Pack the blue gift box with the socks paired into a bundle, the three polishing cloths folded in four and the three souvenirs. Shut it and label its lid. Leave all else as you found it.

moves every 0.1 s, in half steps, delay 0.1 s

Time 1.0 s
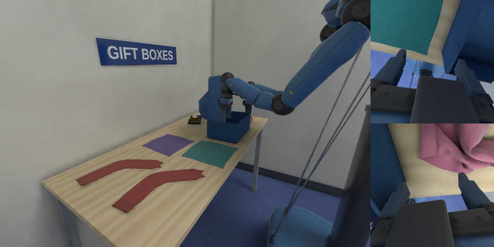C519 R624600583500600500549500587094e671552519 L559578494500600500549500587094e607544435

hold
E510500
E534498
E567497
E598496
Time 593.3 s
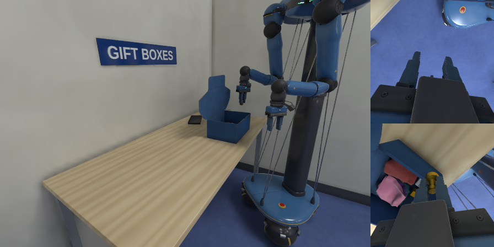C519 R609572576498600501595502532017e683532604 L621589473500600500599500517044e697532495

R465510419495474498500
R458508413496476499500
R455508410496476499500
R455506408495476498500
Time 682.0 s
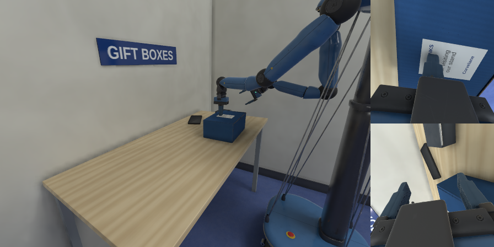C519 R615566594433553551542585468090e715545513 L563587551500600500585500447000e609520485

L518502490
L518502487
L519502489
L518502490
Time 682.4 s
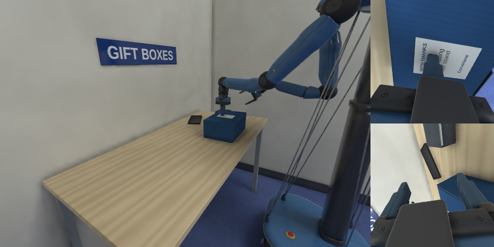C519 R615566594433553551542585468090e715545513 L566587549500600500585500447000e611523483

L518502490
L515502490
L516502489
L518500490
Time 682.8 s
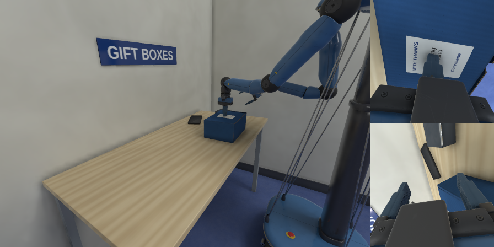C519 R615566594433553551542585468090e715545513 L569588547500600500585500447000e614526480

L518500490
L513500491
L513500491
L516498491
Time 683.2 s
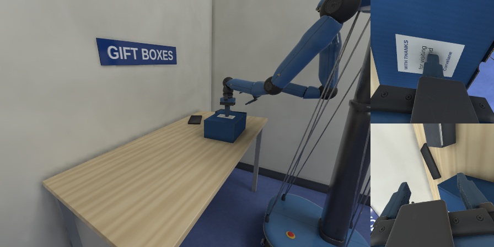C519 R615566594433553551542585468090e715545513 L573588544500600500585500447000e616529477

L516500491
L515500490
L515500490
L514500493
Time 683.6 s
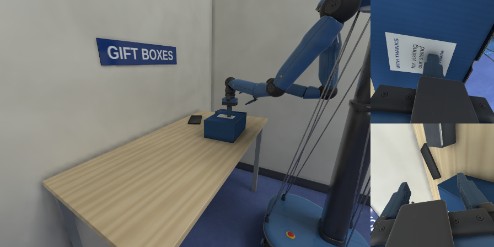C519 R615566594433553551542585468090e715545513 L577588542500600500585500447000e619531474

L514500493
L511498492
L510500493
L507500495
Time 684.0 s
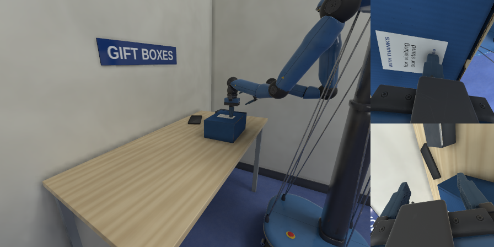C519 R615566594433553551542585468090e715545513 L580588541500600500585500447000e621533472

L505500497
L502500499
hold
hold
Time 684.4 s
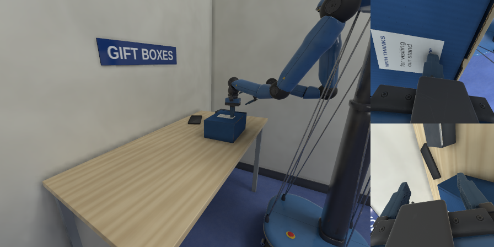C519 R615566594433553551542585468090e715545513 L581588540500600500585500447000e622534471

L500500500
L500502500
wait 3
L500502500
hold
L500496500
L501490502
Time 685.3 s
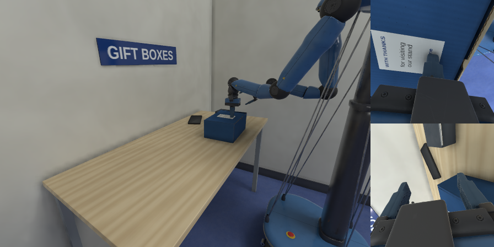C519 R615566594432553551542585468090e715545513 L580588540500600500585500447000e622534471

L506490508
L511494516
L514498520
L512502521
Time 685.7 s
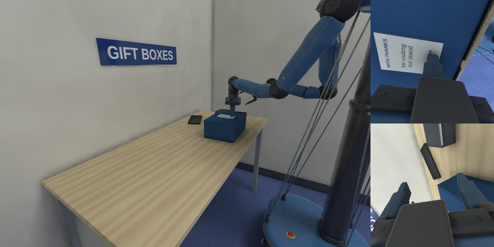C519 R615566594433553551542585468090e715545513 L582587542500600500585500447000e622533473

L508508511
L502510503
hold
L500502500
